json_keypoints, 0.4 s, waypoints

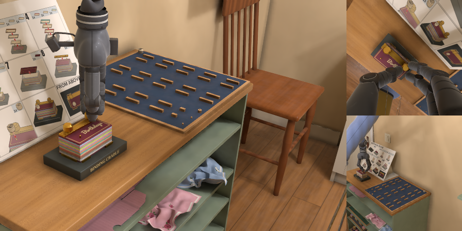R 689 114 896, 0 1 -100, 48 -88 -1, 9, tips 0 -15 175, 15 19 178, -15 14 177. Camera 264 880 1346, 27 -84 -46, -94 -34 7
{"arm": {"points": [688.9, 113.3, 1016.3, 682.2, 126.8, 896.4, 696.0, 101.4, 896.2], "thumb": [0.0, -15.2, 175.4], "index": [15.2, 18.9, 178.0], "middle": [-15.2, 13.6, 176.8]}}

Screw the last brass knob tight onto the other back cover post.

{"arm": {"points": [689.4, 119.4, 1015.6, 692.7, 129.4, 895.7, 686.0, 110.6, 895.6], "thumb": [0.0, -10.1, 173.2], "index": [15.2, 12.6, 175.9], "middle": [-15.2, 12.0, 176.1]}}
